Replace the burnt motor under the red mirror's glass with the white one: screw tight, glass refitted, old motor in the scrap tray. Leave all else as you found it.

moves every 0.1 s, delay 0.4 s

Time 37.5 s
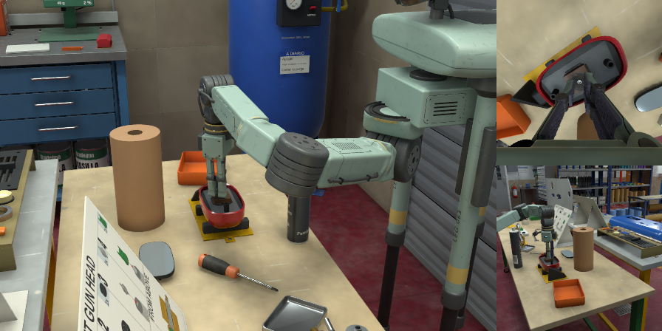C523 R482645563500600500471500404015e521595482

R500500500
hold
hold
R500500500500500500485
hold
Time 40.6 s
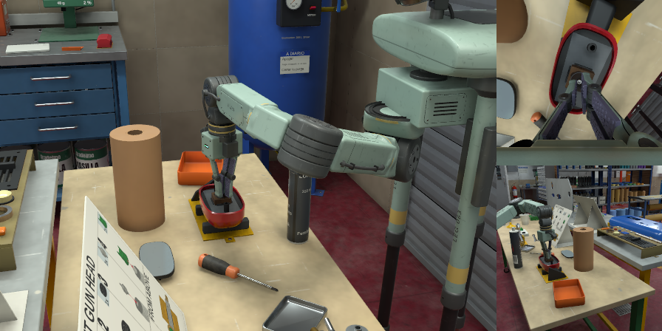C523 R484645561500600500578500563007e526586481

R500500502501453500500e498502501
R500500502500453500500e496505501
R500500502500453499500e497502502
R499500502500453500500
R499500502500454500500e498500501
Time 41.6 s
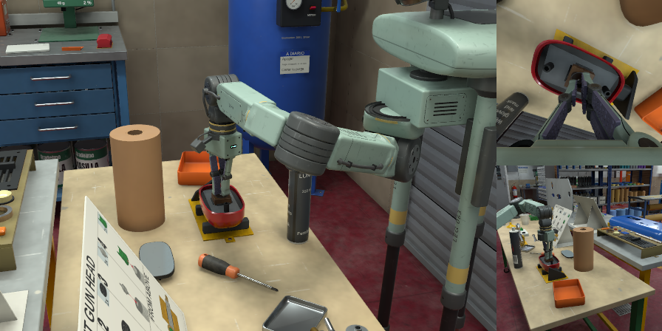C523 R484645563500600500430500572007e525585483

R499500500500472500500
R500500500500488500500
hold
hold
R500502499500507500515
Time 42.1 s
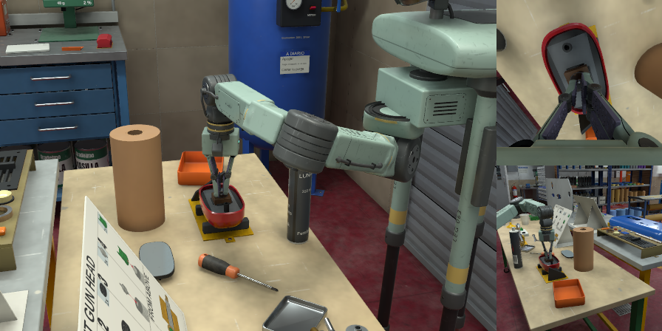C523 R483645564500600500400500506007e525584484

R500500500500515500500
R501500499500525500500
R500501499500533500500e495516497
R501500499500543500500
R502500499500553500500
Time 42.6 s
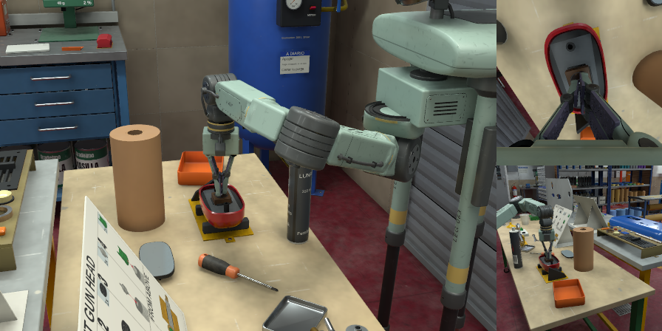C523 R483645564500600500400500501006e525583484

R502500499500557500500
R501500499500558500500e493523498
R501500498500558500500
R501501498500559500500e498510499
R500501498500559500500e501501499
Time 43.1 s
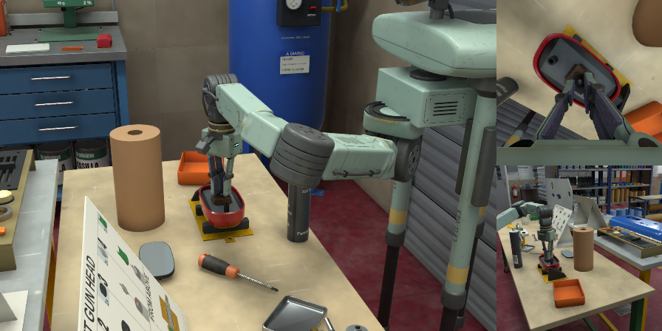C523 R484645563500600500426500567015e523591482

R500500498500559500500e501500499
R499500497500559500500e502497499
R499500497500559500500
R499500498500558500500e501500499
R498500499500558500500e500499500
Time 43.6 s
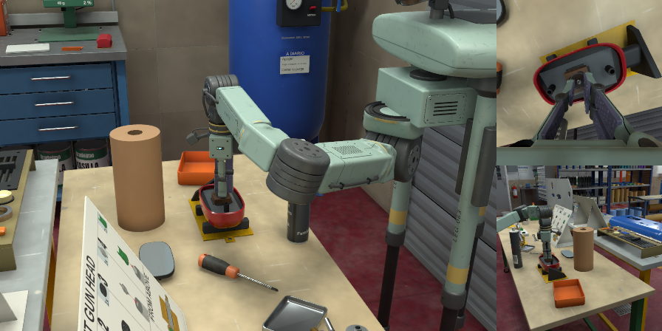C523 R484645562500600500519500598015e521598481

R498500500500558501500
R498500500500558500500e500499500
R497500500500559500500
R497499500500558500500e500495501
R498500502500559500500e500496501
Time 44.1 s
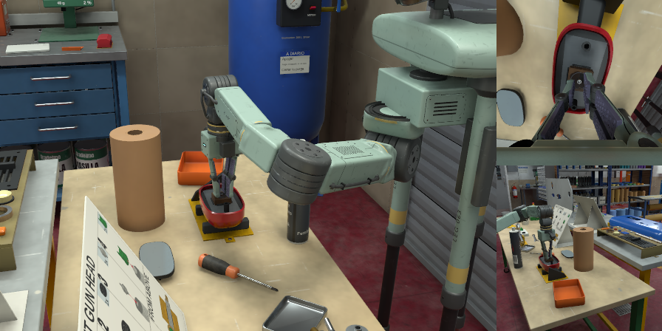C523 R483645561500600500594500534015e522598481

R498500501500558500500
R499500502500558500500e499499501
R499500502500559500500e499498501
R500500502500559500500e498499502
R500500502500558500500e499499501
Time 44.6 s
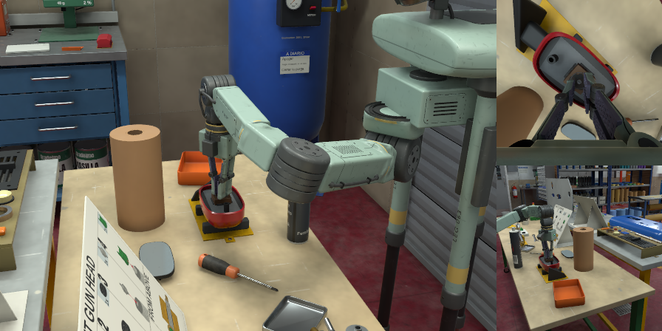C523 R482645562500600500577500436015e522597481

R500500502500558500500
R501500502500557500500
R500501503500550500500
R500501502500538500500
R500500501500526500500
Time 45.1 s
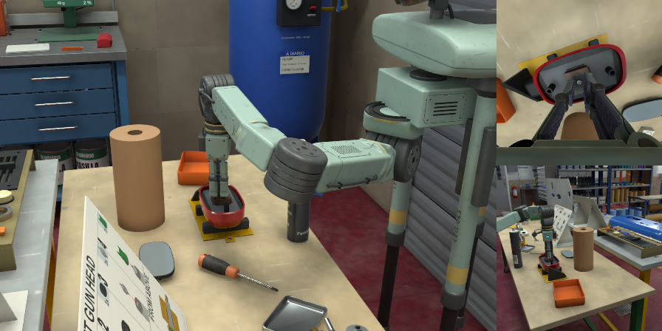C523 R482645563500600500485500401015e521598482

R501500500500515500491
R500501500500507500500
R500501501500503500500
hold
R500500500
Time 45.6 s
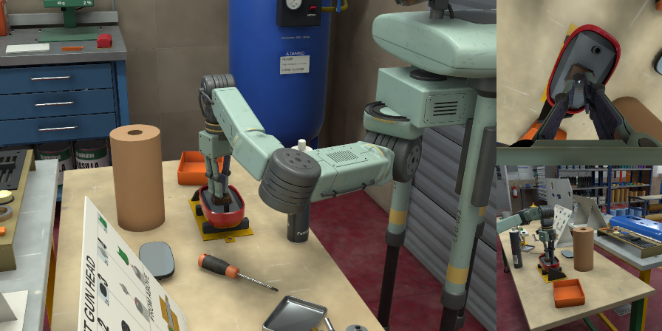C523 R482645563500600500424500435015e518603483

hold
hold
hold
hold
hold
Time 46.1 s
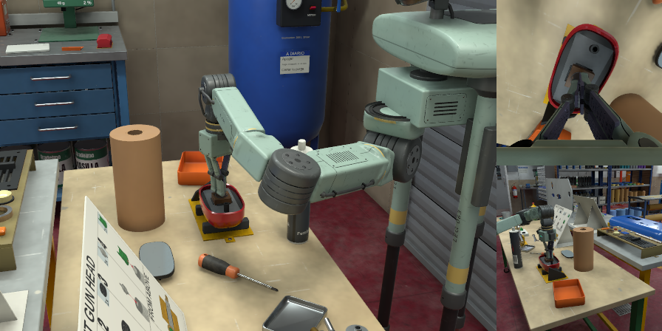C523 R482645564500600500422500438002e518604483

R500501500500500500509
hold
hold
hold
hold
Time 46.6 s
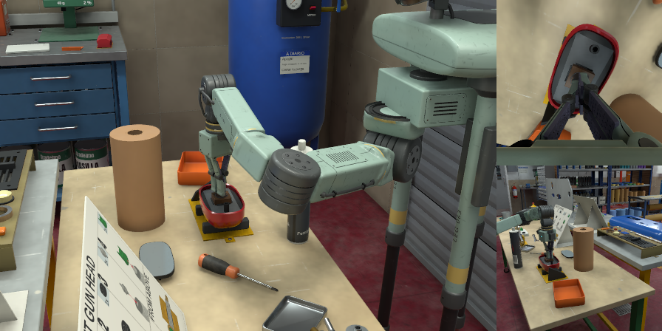C523 R482645564500600500422500438000e518604483

hold
R500500500500500500491
hold
hold
hold
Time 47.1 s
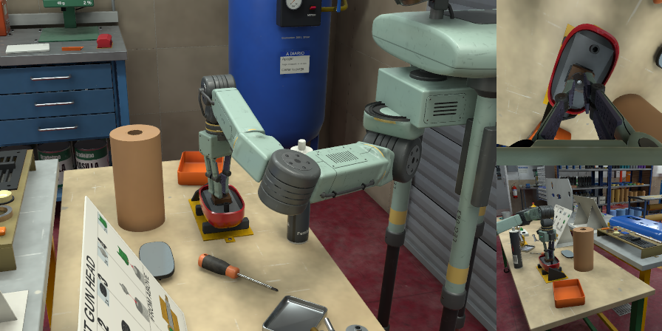C523 R482645563500600500422500438015e518604483

hold
hold
hold
R500501500500492500500
R499501500500483500500
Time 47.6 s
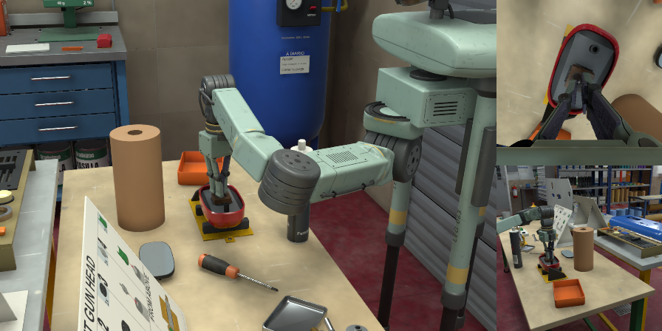C523 R482645563500600500422500438007e518604483

R499501499500469500500
R499501498500458500500
R499501498500452500500e507483498
R499502498500451500500
R500501498500451500500
R500501498500451500500
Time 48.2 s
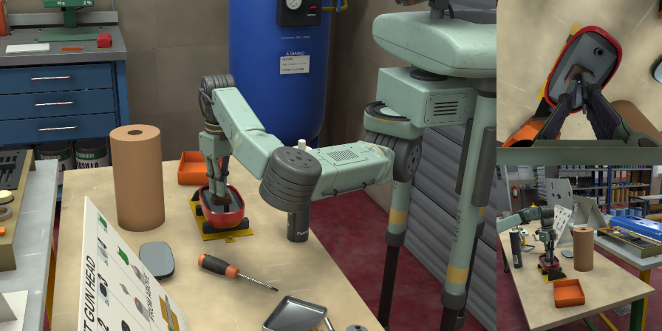C523 R482645563500600500437500422007e519602483

R500501498500452500500
R501502498500452500500
R501502498500452500500
R501502498500451500500
R502502498500451500500e506487501
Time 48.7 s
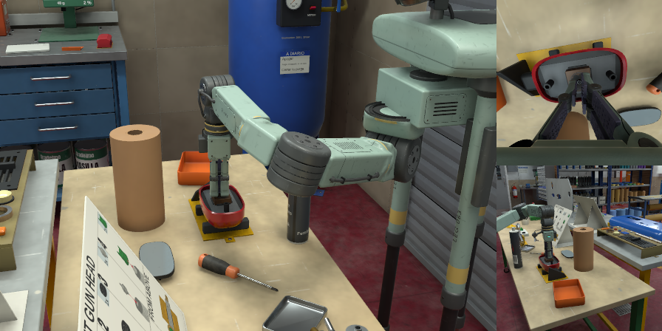C523 R482645562500600500518500402007e522594482

R502502499500451500500e502497500
R502502499500452499500e501498500
R502502499500451499500e499505499
R502502500499452500500e500501499
R503501500499451500500e501497500
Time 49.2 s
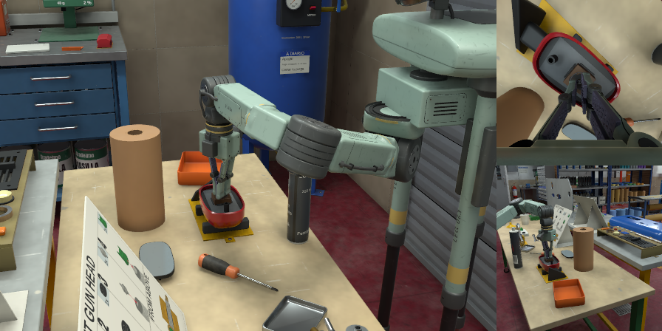C523 R482645561500600500582501443007e526586482

R502502500500451500500e500501500
R502503501500451500500
R501503501500452500500e498504500
R501502502500451500500e498503500
R501502502500451499500e497504500
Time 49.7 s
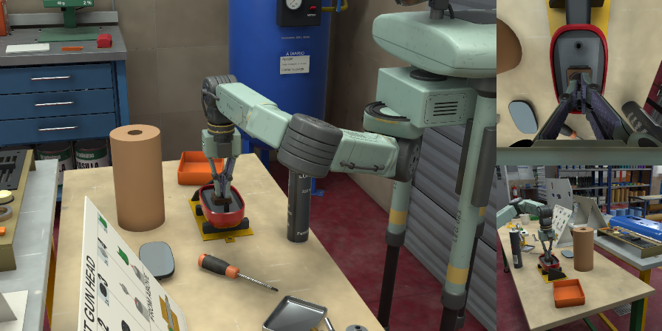C523 R484645561500600500595500532000e526585482

R500502502500451500500e497503501
R500502502500452500500
R500502502500452500500e497504501
R499502502500451499500e497503501
R499503502500452499500e498499502
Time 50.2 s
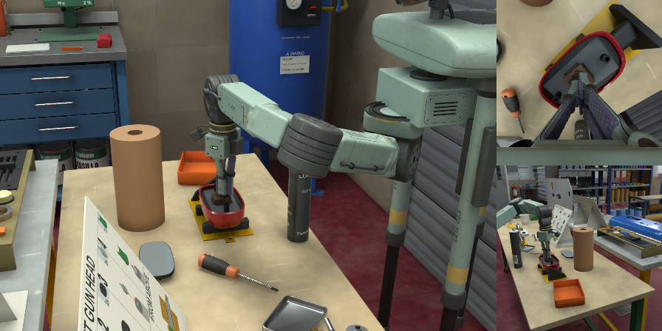C523 R484645562500600500536500593000e526586482

R499503502500451500500e497501502
R499503501500452500500
R498502501500452500500e497504501
R498502501500451499500e497504501
R498503501500452499500
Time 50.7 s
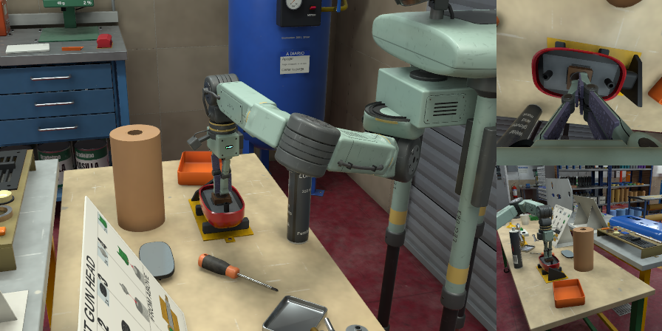C523 R484645563500600500453500588000e525585483

R498502500500454500500
R499502500500471500500e503491502
hold
R500502500500498500500
hold
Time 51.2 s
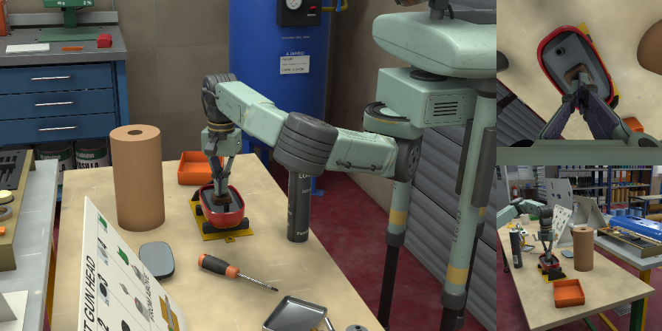C523 R483645564500600500402500522000e525584483

hold
R500502500500501500509
R500501500500502500500
R500501500500507499500
R500500500500515499500
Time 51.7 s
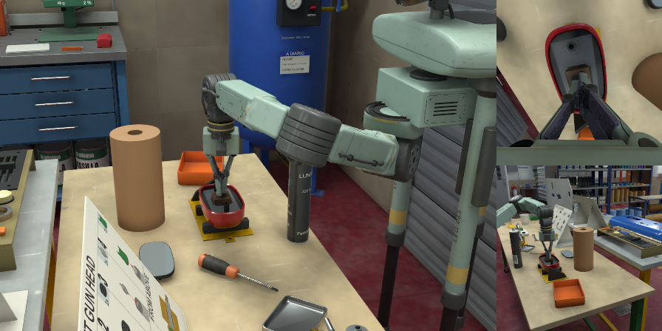C523 R483645564500600500400500495000e526582484

R501501499500524500500
R501501499500532500500
R502501499500543500500
R501501499500552500500e493523495
R501500498500556500500
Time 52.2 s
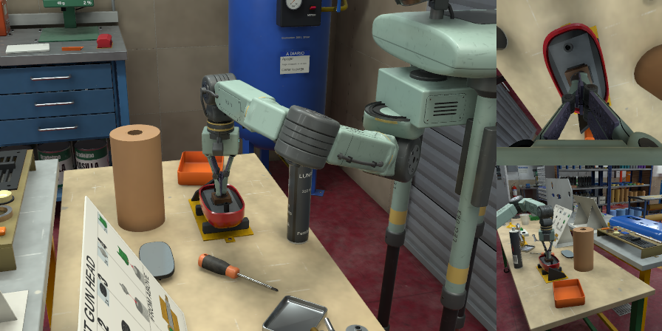C523 R483645564500600500400500509002e525583484

R501500498500555500500
R501500498500556500500
R501501499500556500500
R501501498500557500500e499507499
R500500498500557500500
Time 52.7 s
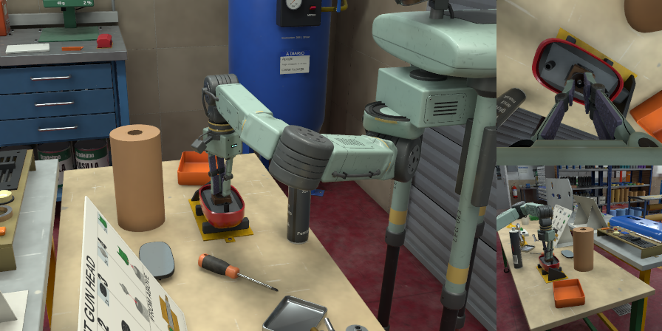C523 R484645563500600500431500573015e523592482

R500500497500557500500e501502499
R499500498500556500500e502497499
R498500498500555500500
R498500499500556500500e501499499
R498501499500557500500e501498500
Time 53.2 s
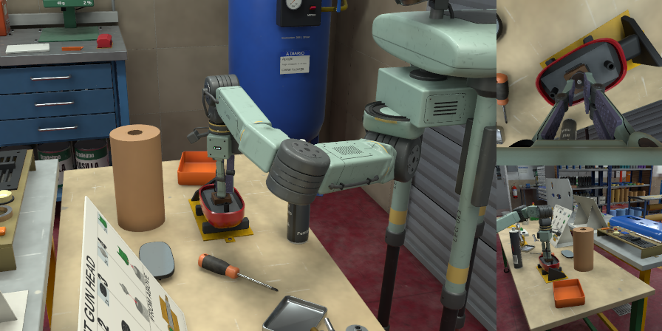C523 R484645562500600500533500594015e521598481

R498500499500557500500
R498500500500557500500e500498500
R498500501500555500500
R498500501500555500500e498501501
R498500501500556500500e500497501
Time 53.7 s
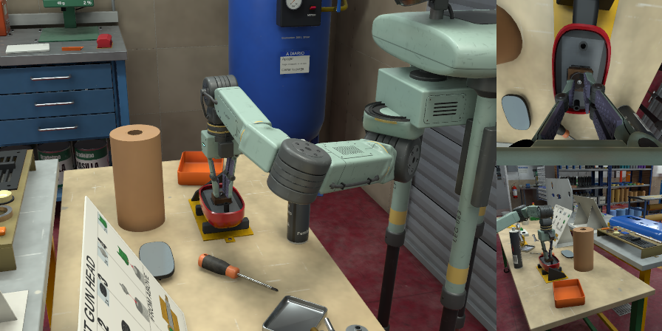C523 R483645561500600500597500524015e522598481

R498500501500557500500
R499500502500556500500e497504501
R499501502500556500500e499498501
R499501502500556500500
R500500502500556500500e499498501
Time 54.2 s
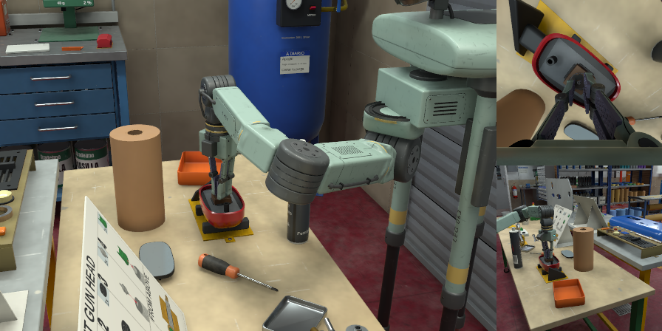C523 R482645561500600500573500432015e521598481

R500500502500555500500e500497501
R500500502500548500500
R500500502500539500500
R500500501500526500500
R500500501500516500500
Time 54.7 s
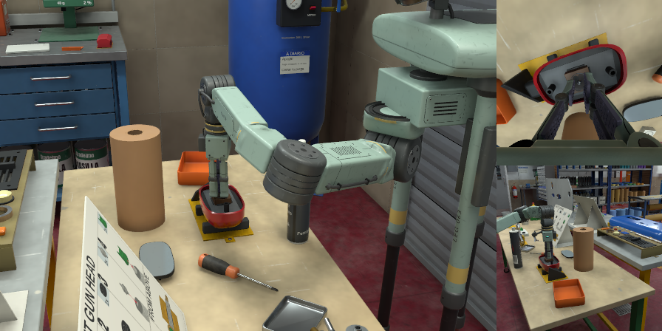C523 R482645563500600500484500401015e520599482

R500500501500508500500
hold
hold
hold
R500501500
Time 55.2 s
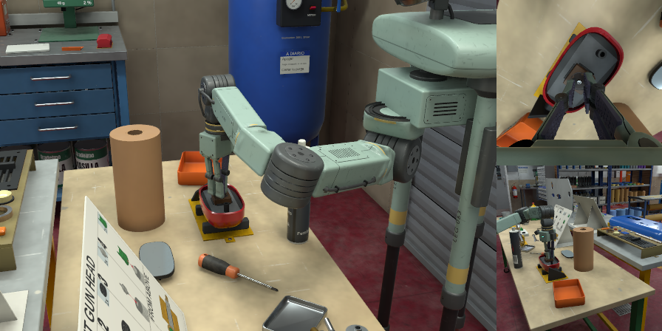C523 R482645563500600500437500422015e519600483

R500501500500500500491
hold
hold
hold
hold
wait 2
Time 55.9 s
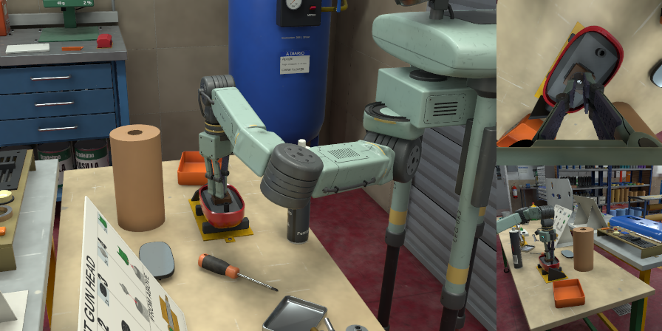C523 R482645563500600500436500423010e519601483

R500500500500496500500
R500500499500491500500
R500500499500484500500
R500500499500478500500
R500500498500468500500
R500500498500459500500
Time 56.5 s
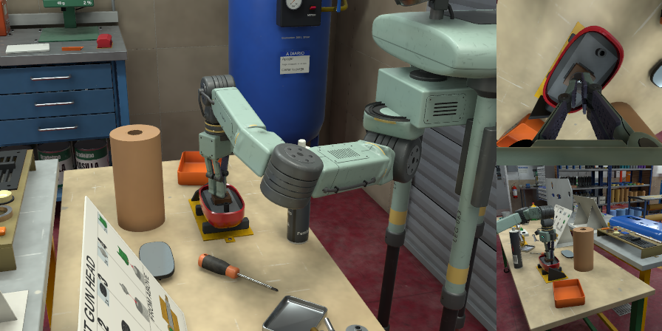C523 R482645563500600500436500423007e519601483

R500500498500454500500
R500500498500454500500e508481499
R501500498500454500500
R501500498500454500500
R502500498500454500500
